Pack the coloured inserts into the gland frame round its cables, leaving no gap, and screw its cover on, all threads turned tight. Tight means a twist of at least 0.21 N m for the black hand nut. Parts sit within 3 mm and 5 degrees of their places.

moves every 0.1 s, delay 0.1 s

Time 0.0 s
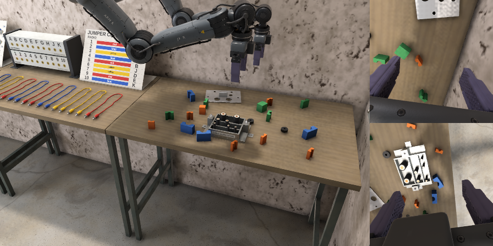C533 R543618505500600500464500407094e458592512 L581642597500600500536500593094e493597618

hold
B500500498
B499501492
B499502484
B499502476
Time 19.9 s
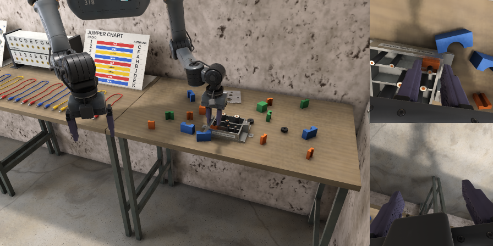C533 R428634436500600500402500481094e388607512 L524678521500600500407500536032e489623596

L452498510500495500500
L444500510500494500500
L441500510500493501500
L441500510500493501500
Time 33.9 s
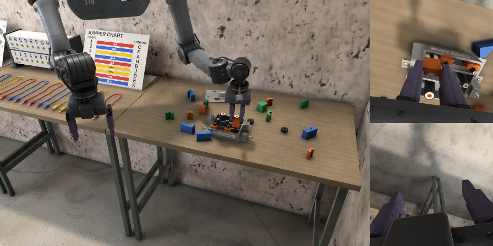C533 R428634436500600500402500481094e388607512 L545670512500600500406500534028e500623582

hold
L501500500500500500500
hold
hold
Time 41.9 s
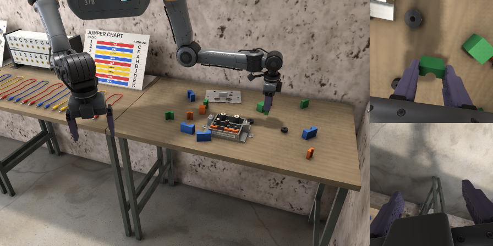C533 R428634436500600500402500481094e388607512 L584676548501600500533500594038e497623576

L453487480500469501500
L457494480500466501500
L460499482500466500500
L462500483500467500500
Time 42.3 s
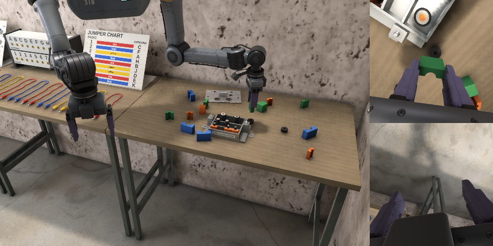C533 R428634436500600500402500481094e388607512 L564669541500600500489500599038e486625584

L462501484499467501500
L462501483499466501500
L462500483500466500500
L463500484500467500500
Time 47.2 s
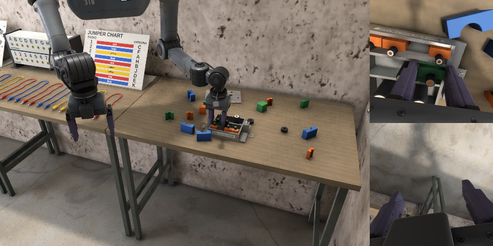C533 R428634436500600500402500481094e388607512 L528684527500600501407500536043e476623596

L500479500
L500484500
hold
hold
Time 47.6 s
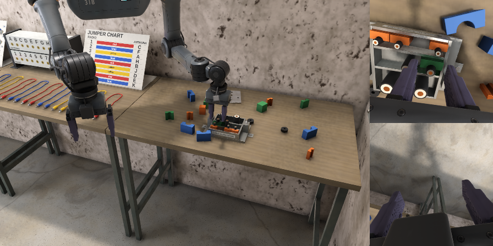C533 R428634436500600500402500481094e388607512 L528678528500600501407500536043e480623600

hold
L488498500499502500532
L474496499499503500500
L463498500500504500500
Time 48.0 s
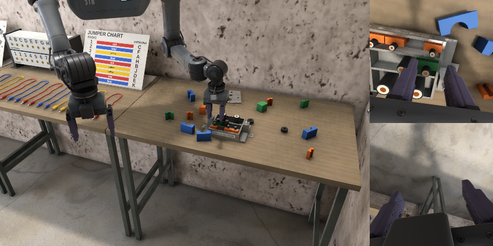C533 R428633436500600500402500481094e388607512 L524678528500600500407500538043e480622601

L459500500500505500500
L456500499500505500500
L456500499500505501500
L465500499500504501500
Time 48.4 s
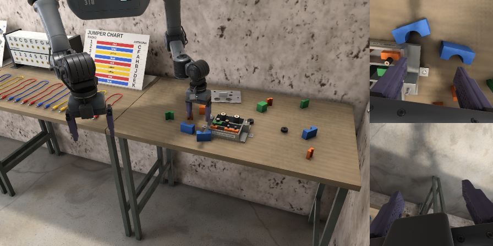C533 R428634436500600500402500481094e388607512 L506677528501600500410501545075e482619611

L474500499
L486500500500501500500
L495500500
hold
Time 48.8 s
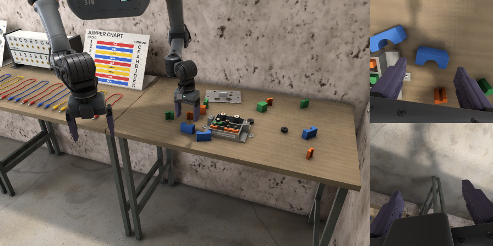C533 R428634436500600500402500481094e388607512 L496677529501600500412500547075e487618615

hold
L500512500
L501523501
L499523501
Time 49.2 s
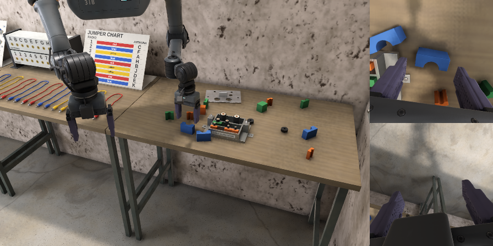C533 R428634436500600500402500481094e388607512 L496681529500600500412500547075e485618614

L500516500
L501508500500501500500
hold
L500500500
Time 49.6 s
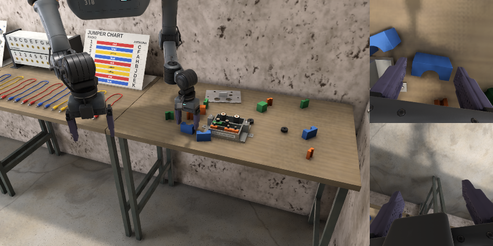C533 R428634436500600500402500481094e388607512 L496687529500600500412500548075e475619612

hold
L500500500500500500460
L500500500500500500460
L500500500500500500460
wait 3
L500500500500500500460
L500500500500500500460
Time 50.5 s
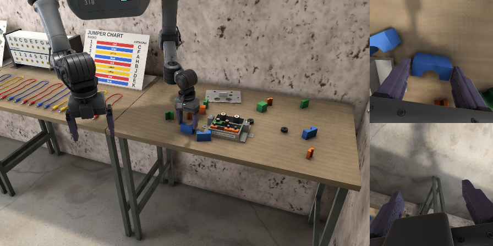C533 R428634436500600500402500481094e388607512 L496687529500600500412500548059e475619612

L501497500500500500490
L504482501500499500490
L511468502500499500490
L526465506500499500500
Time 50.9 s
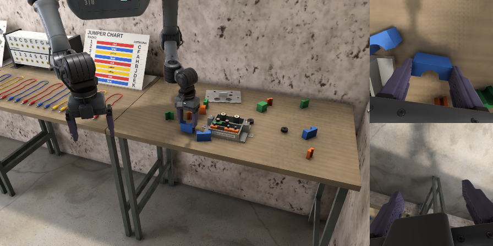C533 R428634436500600500402500481094e388607512 L497684529500600500412500548058e479618613

L536469509500498500500e508499504
L529478508500497500500
L520487505500497500500
L526494506500496500500
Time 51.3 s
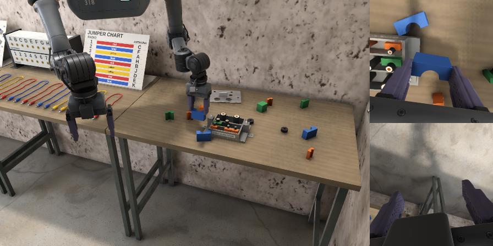C533 R428634436500600500402500481094e388608512 L509670532500600500411500545058e485618615

L535498508501496500500
L539500510501496500500
L539500510500496499500
L532502508500497499500
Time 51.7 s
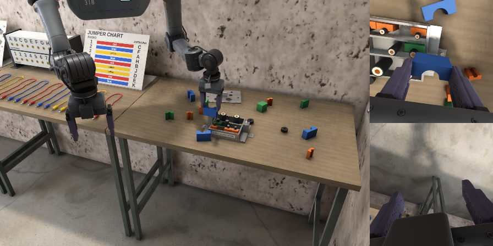C533 R428633436500600500402500481094e388607512 L523669534499600500408499540058e483620610

L523504506500498499500
L512503503
hold
hold
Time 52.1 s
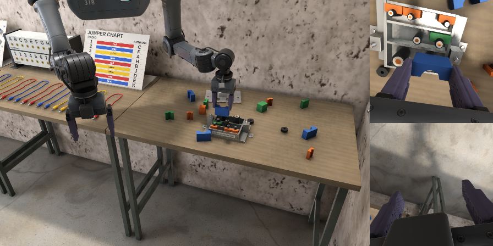C533 R428634436500600500402500481094e388607512 L534670536500600500407500536058e482621605

hold
L500501500
L501503500
L501505500
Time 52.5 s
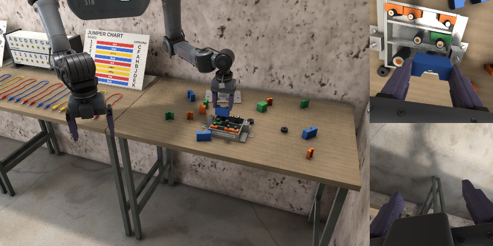C533 R428634436500600500402500481094e388607512 L534670536500600500407500537058e482621605

L500505500
L500504502
L501504503
L501504503
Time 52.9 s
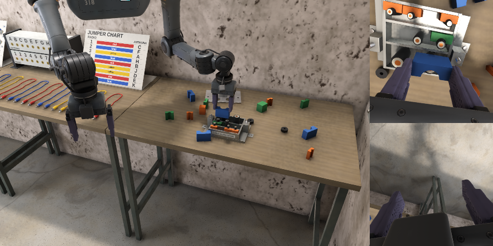C533 R428634436500600500402500481094e388607512 L534672537500600500407500536058e480622604

L501505502
L500506501
L500506501
L500505501
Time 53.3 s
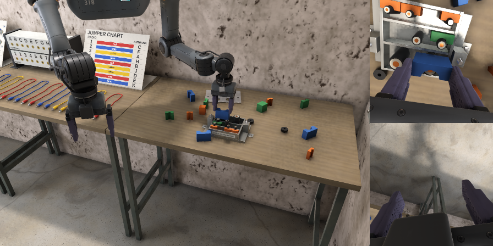C533 R428633436500600500402500481094e388607512 L534675537500600499407500537058e478622603

L500505501
L500506501
L500506500
L500505500
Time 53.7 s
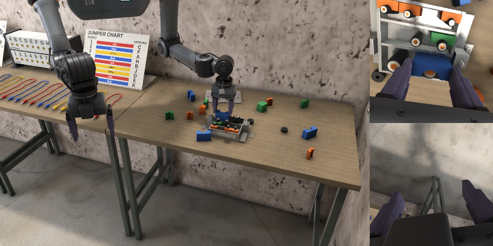C533 R428634436500600500402500481094e388607512 L534677537500600499407500536058e476622601

L500505500
L500505500
L500506499
L500506499
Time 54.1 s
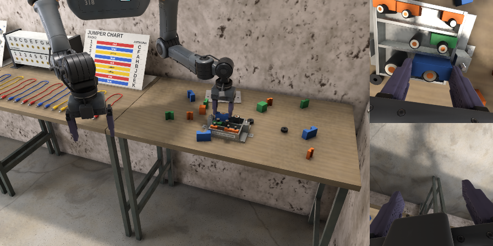C533 R428634436500600500402500481094e388607512 L534680537500600500407500536058e475622600

L500505499
L500505499
L499504499
hold
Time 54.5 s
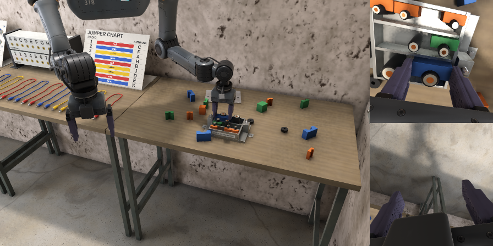C533 R428634436500600500402500481094e388607512 L534682537500600500407500537058e473623598

hold
L500500499500500501510
L500500499500500501505
hold
hold
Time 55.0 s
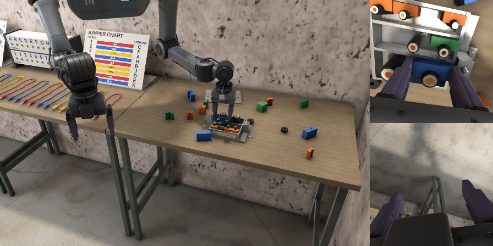C533 R428634436500600500402500481094e388607512 L534682537500600500407499537058e474623598

hold
L500495501
L500488501
L500488500
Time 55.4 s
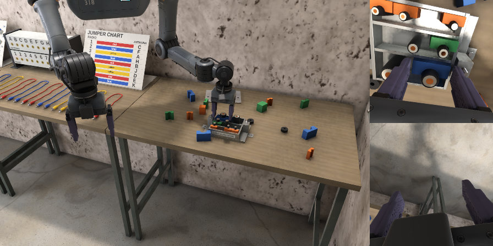C533 R428634436500600500402500481094e388607512 L534681537500600500407500537063e474623598

hold
L500499500
hold
hold
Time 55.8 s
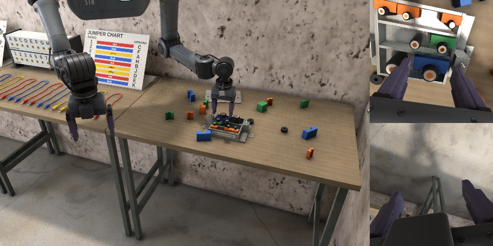C533 R428634436500600500402500481094e388607512 L534678537500600500407500537063e476622600

R500501500 L500499500
R500505500e500505500 Le504504504
R500510500e500510500 Le507509507
R500514500e500515500 Le510513509
R500515500e500516500 Le512514510
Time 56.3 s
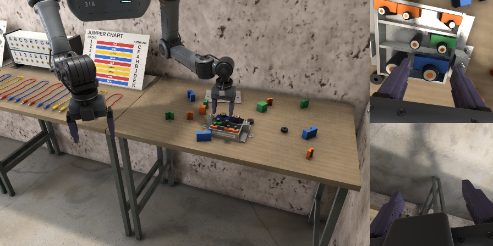C533 R428636436500600500402500481094e388610512 L534678537500600500407500536063e478624602

R500516500e500517500 Le512515509
R500515500e500516500 L501500500e510514508
R500513500e500513500 Le508511506
R500508500e500509500 L500501500e505508504
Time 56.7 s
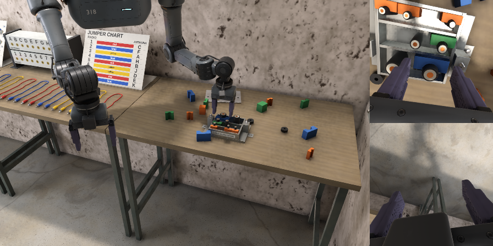C533 R428643436500600500402500481094e388617512 L534678537500600500407500537063e483631606

R500504500
hold
hold
L500500499
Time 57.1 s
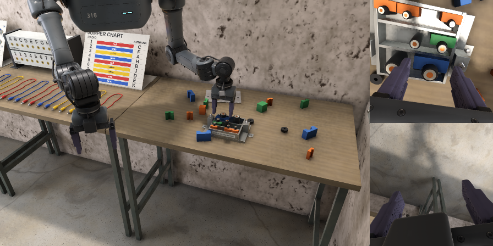C533 R428645436500600500402500481094e388619512 L534678537500600500407500537063e484633606

hold
L501500501500499500482
L510499509500497500500
L522497518500493500500
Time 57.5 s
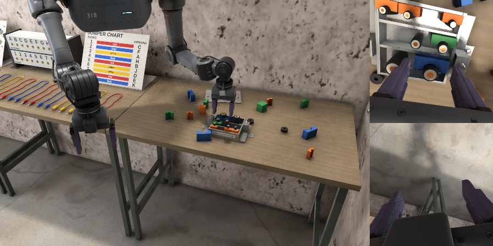C533 R428645436500600500402500481094e388619512 L535678537500600500406499535063e485633606

L533497527500489499500
L540499533500487499500
L542500536500486500500
L543500536500486500500
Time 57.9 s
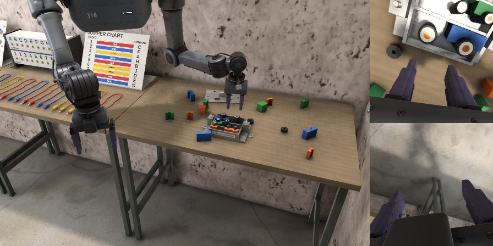C533 R428645436500600500402500481094e388619512 L551677549500600499402500519045e484634603

L544500536501486499500
L544500536501486499500
L544499536501486499500
L543499536500486500500
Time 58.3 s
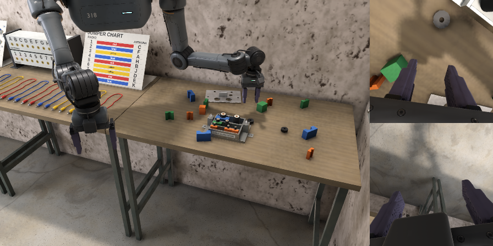C533 R428645436500600500402500481094e388619512 L571677564500600500400500497045e492635597

L544500536500486500500
L543500535501486499500
L537499530501488499500
L528500524501491499500
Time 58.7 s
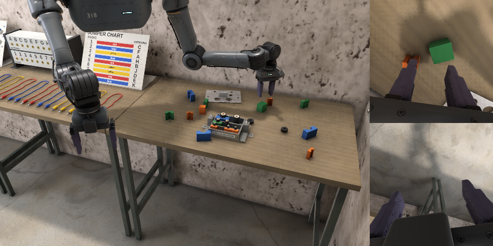C533 R428645436500600500402500481094e388619512 L591677579500600500403500476045e505633591

L516500513501495499500
L506500505
L501500500500500500500
hold
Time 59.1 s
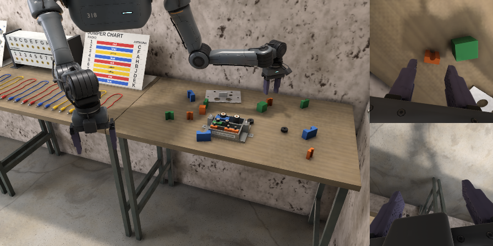C533 R428645436500600500402500481094e388619512 L597677583501600500405501470045e512631589

L500501500
L499510500
L499521500500499500500
L499523499
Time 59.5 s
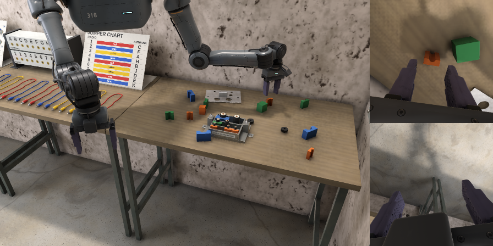C533 R428645436500600500402500481094e388619512 L597680583500600500405500470045e512631588

L500518499
L501510500
L500503500
hold
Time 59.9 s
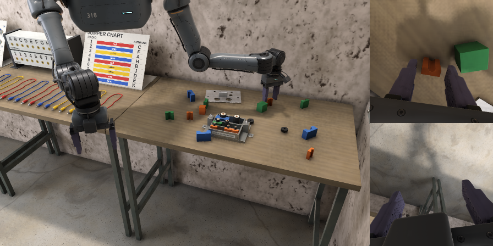C533 R428645436500600500402500481094e388619512 L597687583500600500405500469045e511632582

hold
L500500500500500500460
L500500500500500500460
L500500500500500500460
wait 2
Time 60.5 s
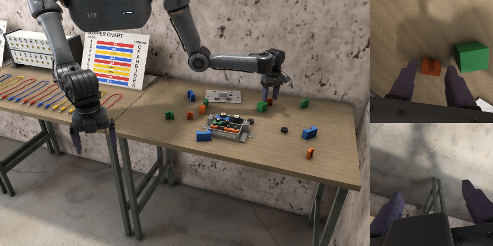C533 R428645436500600500402500481094e388619512 L597687583500600500405500469044e511632583

L500500500500500500470
L500499500
L498486498
L495469495
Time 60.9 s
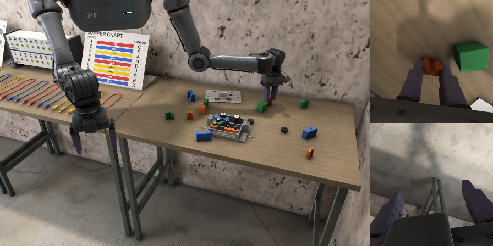C533 R428645436500600500402500481094e388619512 L597687583500600500405500469028e511632583

L493464493500503500500
L491468492500506501500
L481476483500509501500
L469485472500512500500
